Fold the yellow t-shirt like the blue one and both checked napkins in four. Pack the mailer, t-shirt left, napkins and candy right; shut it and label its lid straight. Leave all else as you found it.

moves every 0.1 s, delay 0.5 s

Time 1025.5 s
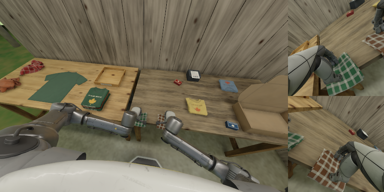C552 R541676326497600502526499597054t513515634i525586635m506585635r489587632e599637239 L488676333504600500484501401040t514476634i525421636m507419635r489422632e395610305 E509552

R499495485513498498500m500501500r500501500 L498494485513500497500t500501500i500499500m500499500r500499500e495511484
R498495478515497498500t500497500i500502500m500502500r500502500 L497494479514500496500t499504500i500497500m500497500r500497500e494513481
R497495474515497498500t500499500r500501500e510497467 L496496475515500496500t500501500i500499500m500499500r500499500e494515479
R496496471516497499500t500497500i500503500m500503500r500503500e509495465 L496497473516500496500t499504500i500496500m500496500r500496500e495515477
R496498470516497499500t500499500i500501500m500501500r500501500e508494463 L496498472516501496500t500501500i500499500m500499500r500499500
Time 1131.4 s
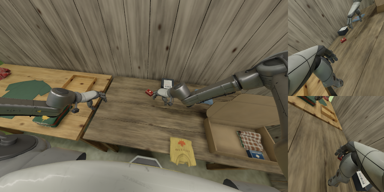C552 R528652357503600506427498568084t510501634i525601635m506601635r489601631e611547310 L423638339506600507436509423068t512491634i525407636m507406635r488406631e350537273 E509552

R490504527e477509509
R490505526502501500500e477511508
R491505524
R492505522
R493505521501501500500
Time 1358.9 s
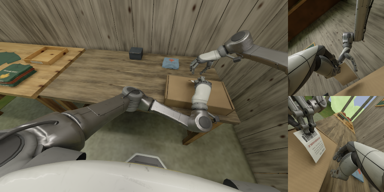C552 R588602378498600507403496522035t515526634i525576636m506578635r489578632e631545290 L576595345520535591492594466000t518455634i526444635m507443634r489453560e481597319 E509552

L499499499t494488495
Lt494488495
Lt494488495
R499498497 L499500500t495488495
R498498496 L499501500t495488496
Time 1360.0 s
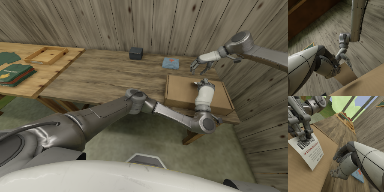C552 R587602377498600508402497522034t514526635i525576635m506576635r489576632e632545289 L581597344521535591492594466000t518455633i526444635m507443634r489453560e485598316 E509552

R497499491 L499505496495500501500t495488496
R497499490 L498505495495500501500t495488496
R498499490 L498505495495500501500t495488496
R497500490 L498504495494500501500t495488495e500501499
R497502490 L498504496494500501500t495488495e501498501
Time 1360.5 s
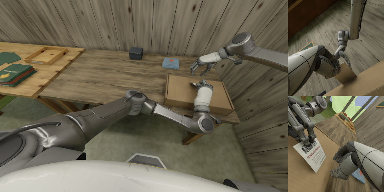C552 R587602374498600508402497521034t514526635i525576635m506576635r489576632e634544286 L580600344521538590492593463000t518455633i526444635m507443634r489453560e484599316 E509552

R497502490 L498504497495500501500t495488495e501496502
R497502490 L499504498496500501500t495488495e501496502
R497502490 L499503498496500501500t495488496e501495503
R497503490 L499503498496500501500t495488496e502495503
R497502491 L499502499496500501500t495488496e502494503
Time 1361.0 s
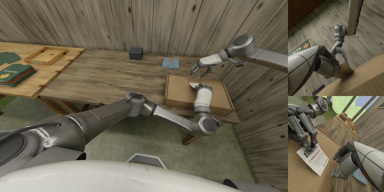C552 R585602369498600508402497521034t514526635i525576635m506576635r489576632e636543283 L580604342520547586490588454000t518455633i526444635m507443634r489453560e484601314 E509552

R497502492 L499502499497500500500t495488495e501494503
R497502494 L498502499497500500500t495488495e501494503
R498501496 Lt495488495e501496502
Lt495488495
Lt495488496
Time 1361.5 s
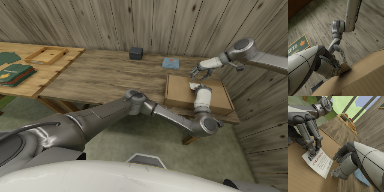C552 R585604364498600508402497521034t514526635i525576635m506576635r489576632e639543279 L580607341519554582488584447000t518455634i526444635m507443634r489453560e484599316 E509552

Lt495488496
Lt495488496
Lt495488495
Lt495488495
Lt495488495
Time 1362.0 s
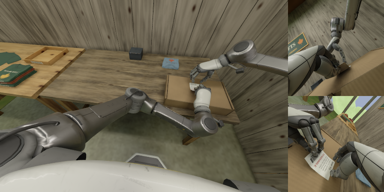C552 R584606362498600508402497521034t514526635i525576635m506576635r489576632e640544278 L579608341519557580488582444000t518455633i526444635m507443634r489453560e484597317 E509552

Lt495488495
Lt495488496
Lt495488496
Lt495488496
R498500499 L499499499t495488495
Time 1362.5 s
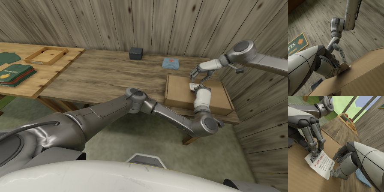C552 R584606362498600508402497521034t514526635i525576635m506576635r489576632e640544278 L579608341519557580488582444000t518455633i526444635m507443634r489453560e484597317 E509552

R498502499 L499499499500499500500t495488495
R499503499 Lt495488495
R499504498 L500499499500498500500t495488495
R499505498 Lt495488495
R499504498 L500499499500499500500t495488496
R499503499500501500500 L500499499500499500500t495488496
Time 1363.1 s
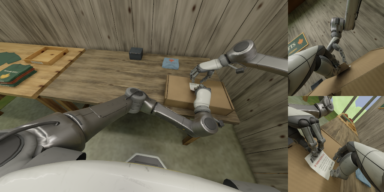C552 R584606362498600508402497521034t514526635i525576635m506576635r489576632e640544278 L580608341519557580488582444000t518455634i526444635m507443634r489453560e484597317 E509552

Lt495488496
Lt495488495
Lt495488495
Lt495488496
Lt495488496
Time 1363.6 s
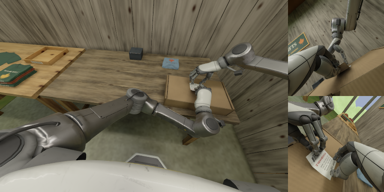C552 R584609362498600508402497521034t514526635i525576635m506576635r489576632e640545278 L580608341517557580489582444000t518456633i526444635m507443634r489453560e486597316 E509552

Lt495488496
Lt495488495
Lt495488495
R499500499 Lt495488495
R498501498 Lt495488496
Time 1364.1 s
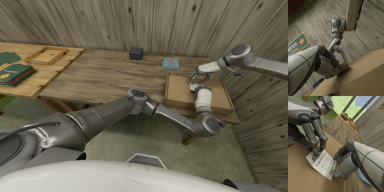C552 R584609362498600508402496522034t514526635i525576635m506576635r489576632e640545278 L580608341516557580489582444000t518456633i526444635m507443634r489453560e486597316 E509552

R498502498 Lt495488496
R499502499 Lt495488496
R499503499 Lt495488495
R499503499 Lt495488495
R499502499 Lt495488495
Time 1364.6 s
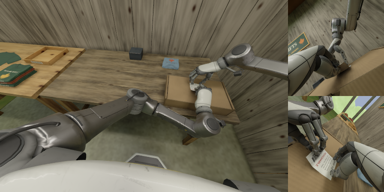C552 R584609362498600508402496522034t514526635i525576635m506576635r489576632e640545278 L580608341516557580489582444000t518456633i526444635m507443634r489453560e486597316 E509552

R499503499 Lt495488496
R499504498 Lt495488496
R499505498 Lt495488496
R499499500t500500499 Lt495488495
Lt495488495
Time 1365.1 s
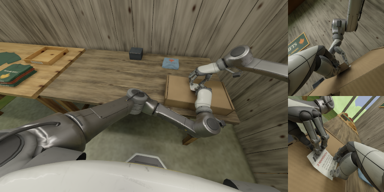C552 R584611362498600508402497522034t514526635i525576635m506576635r489576632e640546278 L580608341516557580489582444000t518455633i526444635m507443634r489453560e486597316 E509552

Lt495488495
Lt495488496
Rt500500501 Lt495488496
Lt495488496
R499499499 Lt495488495
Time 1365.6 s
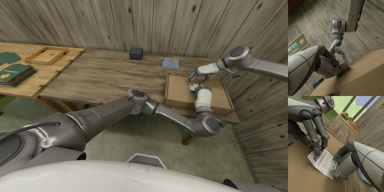C552 R584611362499600508402497521034t515526634i525576635m506576635r489576632e640546278 L580608341516557580489582444000t518455634i526444635m507443634r489453560e487597316 E509552

R499501499500499500500 Lt495488495
R499502499 Lt495488495
R499503499 Lt495488496
Lt495488496
Rt500499500 Lt495488496
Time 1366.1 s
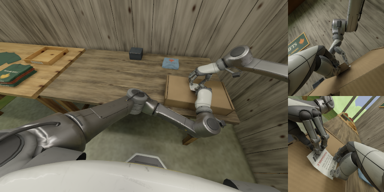C552 R584611362498600508402497522034t515526634i525576635m506576635r489576632e640546278 L580608341516557580489582444000t518455634i526444635m507443634r489453560e486597316 E509552

Lt495488495
R499502499 Lt495488495
R499502499500500501500 Lt495488495
Lt495488496
Lt495488496
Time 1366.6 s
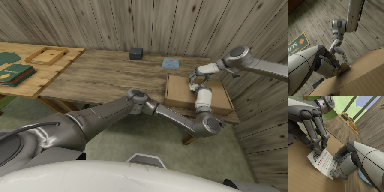C552 R584611362498600508402497521033t515526634i525576635m506576635r489576632e640546278 L580608341516557580489582444000t518455634i526444635m507443634r489453560e486597316 E509552

Lt495488496
Rt500499500 Lt495488495
Lt497493497i499504498m499503498
L499498499t500499500i500501500m500501500
L499497499t500501500i500499500m500499500
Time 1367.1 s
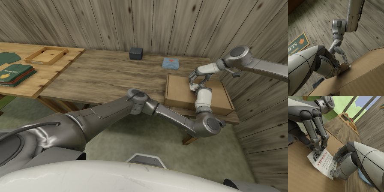C552 R584611362498600507402496521034t515526634i525576635m506576635r489576632e640546278 L580608341516557580489582444000t518455633i526444635m507443634r489453560e486597316 E509552

hold
L499498500
R499503499 L499497500
L499497498t499504500i500497500m500496500
R499502499 L498498495t499508500i500492500m500493500r500502504
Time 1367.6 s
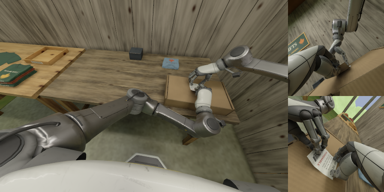C552 R584611362498600507402496521034t515526634i525576635m506576635r489576632e640547278 L580608341516557580489582444000t518456634i526443635m507442635r489453560e486597316 E509552

Rt500499501 L497498491t499504500i500496500m500497500
L496497487t499506500i500495500m500496500r500502505
L496497486499500500500t499505500m500498501r500501505
Rt499496501 L497496486498500500500r500501505
L497494487496501501500t500503500i500498500m500499500r500501504e503498500
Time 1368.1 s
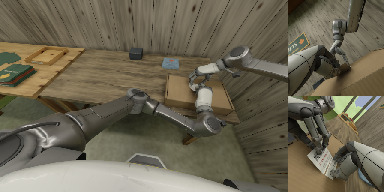C552 R584611362498600507402496521034t515526634i525576635m506576635r489576632e640547278 L580607341516557580489582444001t517458634i526442635m507441634r489453560e487597316 E509552

L497493488495501501500t500501500m500499500r500500503e503494502
L497493490495500501500r500500502e503492503
Rt499496500 L497492491494500502500e504492503
R500503499 L497492492494500502500t500499500e503492504
Rt499495500 L498492493495500501500t500498500e503491504
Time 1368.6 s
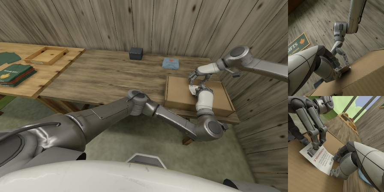C552 R584611362498600507402496521032t515527634i525576635m506576635r489576632e640546278 L579606336516558580489581443017t516468634i526435635m507434635r489456568e487598315 E509552

L498492493496500501500t500497500i499501500m500502500e503491503
Rt499495501 L498493493497501501500t501492498i499503499m499504498r500500498e503491503
Rt499495501 L498494495498500501500t500499500i500499500m500499500r500501500e503492503
L499497498499500500500r500500501
Rt499494501 Li500498501m500497501r500500501
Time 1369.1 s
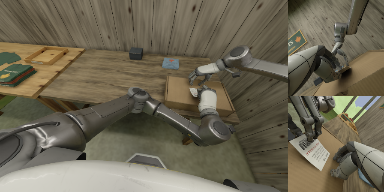C552 R584611362498600507402496521032t515527634i525576635m506576635r489576632e640547278 L578603331515567573486574435019t515469634i526433635m507433635r489456571e488594317 E509552

Lt500502501
hold
R500503499
hold
Rt499493502
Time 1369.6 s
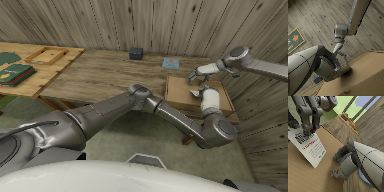C552 R584611362498600507402496521033t515527634i525576635m506576635r489576632e640547278 L577600328515570569485571431015t516465634i526433635m507434635r489457571e490590318 E509552

L499500500t500499500
hold
hold
R500503499
R500502499 Lt500497500i500501500
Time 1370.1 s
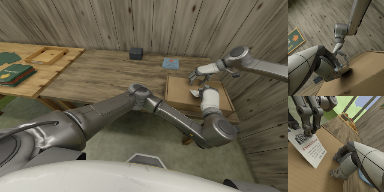C552 R584611362498600507402496521033t515527634i525576635m506576635r489576632e640547278 L577600328515570569485571431018t516467635i525433636m507433635r489457571e490590318 E509552

R500500499t499492500 Lt501493498i500503499m500502499r500500499
R500497499 L499499500t501489497i499505499m500504499r500500497
R500495499 L499499500501500500500t501486495i499507498m500507497r500500497
R499493499t500502500 L499498500t500491497i499504498m500504498r500500497
R498493499t501506500 L499498500501500500500t500493497i500503498m500503498r500500497
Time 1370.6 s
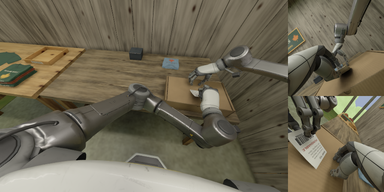C552 R584611362498600507402496521033t515526635i525576635m506576635r489576632e640547278 L577601328515570569485571431017t516466635i525433636m507433635r489457571e490590318 E509552

R498494499 L499499500501500499500t499495498i500503499r500500497
R499495499 L499499500502500499500t499495498i500504499m500503499r500500497
R500495499t500502499 Lt499496499r500499497
R499495500 L499498499502500500500t499495499i499504499r500499497
R499496500500500499500 L499498499504500499500t499494498i499505499r500499497
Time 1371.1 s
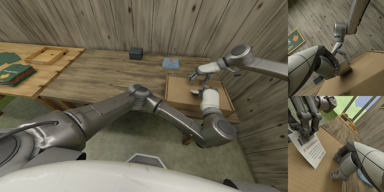C552 R584609362498600507402496521039t514521635i525576635m506576635r489576632e640546278 L577600328515570570485571432000t518453631i525439634m507439633r489457568e489590318 E509552

R499497500 L499497499504500499500t499494498m499504500r500499498
R499497501500500499500 L499497500504500499500t499493497m499504499
R499496502 L499496501506500499500t500493497i499506498r500498499
R499496502500500499500 L499496502507500498500t500492497m500504498
R500497502 L499495503506501498500t500492497
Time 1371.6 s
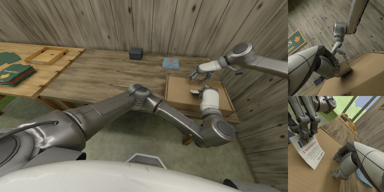C552 R584607362498600507402496521034t515526634i525576635m506576635r489576632e640545278 L577600329515567572486574434000t518452631i525439634m507439633r489456562e489590318 E509552

R500498503500500499500 L499495504506501498500t500492497
R500497504 L499495505506500498500t500492497
R500497504500500499500m500499500 L500495506506500499500t500492497
R500497504 L500495506507501499500t500492497e500492504
R500497505500500499500 L500497505506501498500t500492497e500493504
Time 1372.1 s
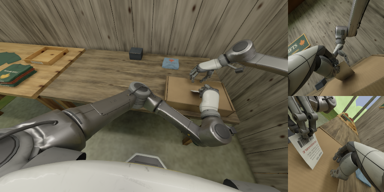C552 R584606363499600507402498521034t515526634i525576635m506576635r489576632e639544279 L577598330517559579488581442000t518452631i525440634m506440633r489453560e490589319 E509552

R500497505 L500498506505500498500t499492497
R500497506500500499500 L500499506505500499500t499492497
R500498506 L500499506505500499500t499492497e498503499
R501498506500500499500 L500500507504500499500t499492497e497507498
R501498506 L500500507504500499500t499492497e497507498
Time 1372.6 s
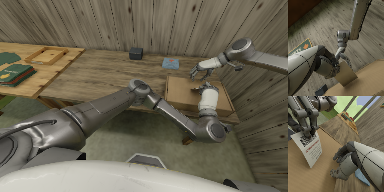C552 R585605365500600507402499521033t515526634i525576635m506575635r489576632e638544281 L578596334520549585489587452000t518452631i525440634m506440633r489453560e489586321 E509552

R501498507500500499500 L500500508504500499500t499492497m500504499e498505499
R501498508 L501500508504500499500t499492497
R500499506500501499500 L501499506503500499500t499492497i499506498
R499499502 Lt499491497
L499499500t499491497
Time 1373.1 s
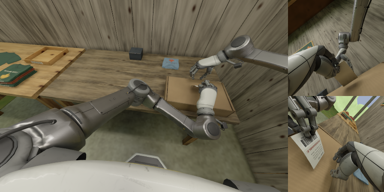C552 R586605369502600507402500521033t515526634i525576635m506575635r489576632e636543284 L579596338520541589491591460000t518452632i525440634m506440633r489453560e488586321 E509552

Lt499491497i499507498m500504498
Lt499491497m500505498
Lt500490496
R499498498 L499501500t500490496
R498497497i500499500r500499500 L499503501501499500500t500490496
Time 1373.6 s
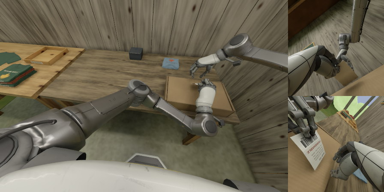C552 R586604372503600506402501521033t515526634i525576635m506575635r489576632e634544286 L580596341521537591492593464000t518452632i525440634m507440634r489453560e488587321 E509552

R498497497500499499500t500505499i500497499m500498499 L500503501501498500500t500490496m499505498e503508494
R498497496t500499500i500499500m500499500 L500504501500498500500t500490496e503510493
R497497495499499500500t500500501 L499505500500498500500t500490496
R497498494 L499505499500498500500t500489496
R497498494m500501500 L499505499498499501500t500489495i499508497
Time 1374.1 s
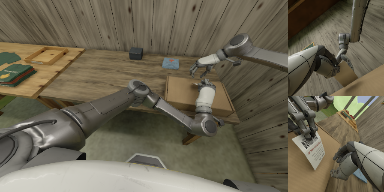C552 R587604372503600506402501522033t515526634i525576635m506575635r489576632e634544286 L580596341521536591492593464000t518452632i525440635m507440634r489453560e488587321 E509552

R497498493 L499505498495500501500t500489495m500506497
R497498492499500499500 L498505497494500501500t500489496
R497499492 L498505496494500501500t500489496
R497500492 L498505496494500501500t500489496
R497502490500499500500 L498505496493500501500t500489495
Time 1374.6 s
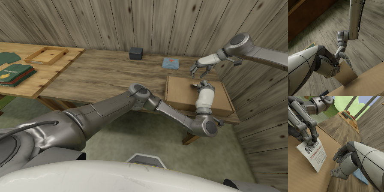C552 R586603370503600505402502520031t515527635i525574635m506574635r489575631e635543285 L580599342517536592493593464000t518452632i525440635m506441634r489453560e489591318 E509552

R497502489 L498505497494500501500t500489495
R497503489 L498504498494500501500t500489495
R497504490 L499503498495500501500t500489496
R497504490 L499503498495500501500t500489496
R497504490 L499503499495500501500t500489496
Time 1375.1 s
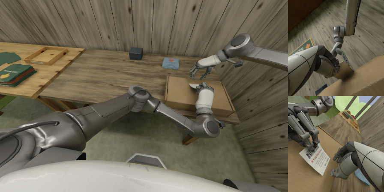C552 R585604366504600505402503520031t515527635i525574635m506575635r489575631e636542283 L579603340516547587491588454000t518452632i526440635m507441634r489453560e488593317 E509552

R497504490 L499502499496500500500t500489495
R497503492 L499501499497500500500t500489495
R498502494 L499501499498500500500t500489495
L498500499499500500500t500489496
Lt500489496e501497501
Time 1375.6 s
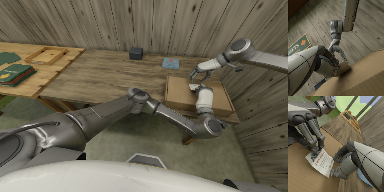C552 R584606361504600505402503519031t515527635i525574635m506575635r489575631e638542280 L579606339515557581489583445000t518452632i526440635m507441634r489453560e487595316 E509552

Lt500489496
Lt500489495
Lt500489495
L499499499500501500500t500489495
L498499499500502500500t500489496
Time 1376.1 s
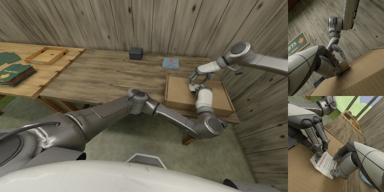C552 R583608358504600505402503519031t515527635i525574635m506575635r489575631e640542278 L579607339515560579489580441000t518452632i526440635m507441634r489453560e487596316 E509552

L497499500500502500500t501489496
L497499500500502500500t501489496
L497498499500502500500t501489496
L497499500500502500500t501489495
L497499500500502500500t501489495
